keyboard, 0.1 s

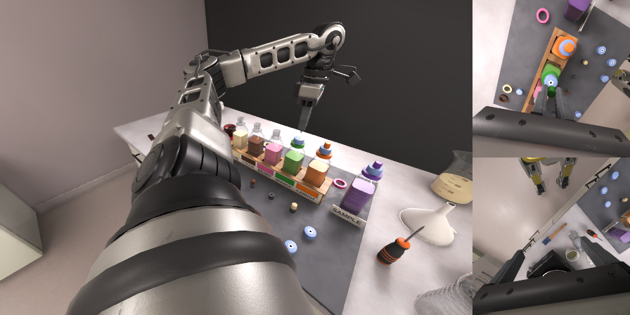R 308 82 -72, 0 100 0, -28 0 96, 110. L 204 217 460, -1 100 0, -51 0 -86, 15. Base. Head 74 37. Camera 463, 0 60 80, 100 0 0

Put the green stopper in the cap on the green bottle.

L> f1 x15
